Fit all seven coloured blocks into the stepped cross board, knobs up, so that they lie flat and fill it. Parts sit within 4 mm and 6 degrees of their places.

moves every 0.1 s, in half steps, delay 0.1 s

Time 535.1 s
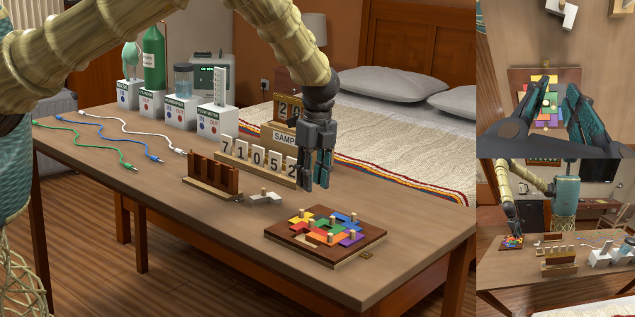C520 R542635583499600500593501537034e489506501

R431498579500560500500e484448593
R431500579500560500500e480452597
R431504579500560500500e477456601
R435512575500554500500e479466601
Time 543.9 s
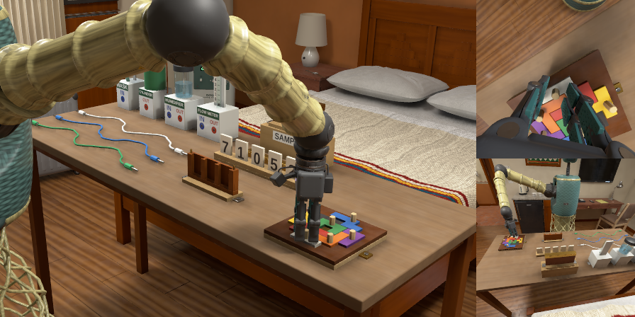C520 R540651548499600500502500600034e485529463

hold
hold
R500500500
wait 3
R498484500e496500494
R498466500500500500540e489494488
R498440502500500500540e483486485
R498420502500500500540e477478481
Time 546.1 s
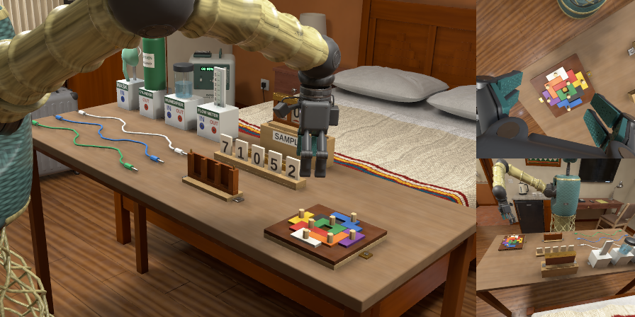C520 R540614548499600499502501600112e473518456

hold
hold
hold
hold
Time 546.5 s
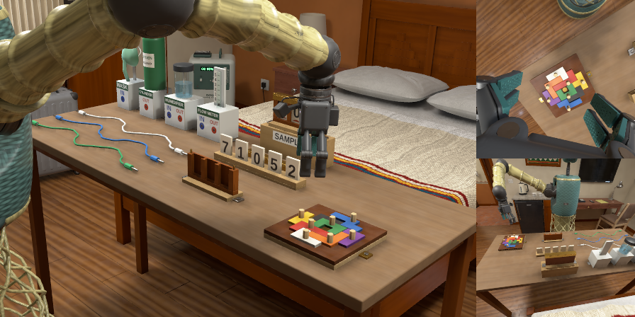C520 R540614548499600500502501600112e473518456

hold
hold
hold
hold
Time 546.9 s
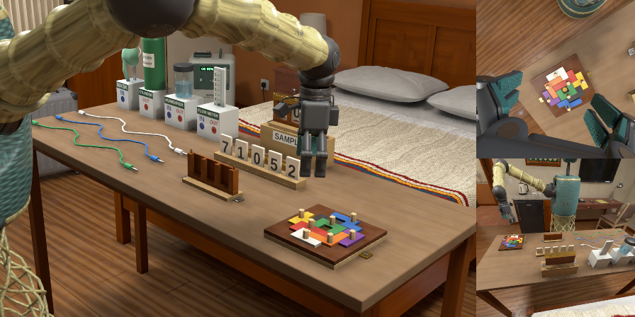C520 R540614548499600500502501600112e473518456

done
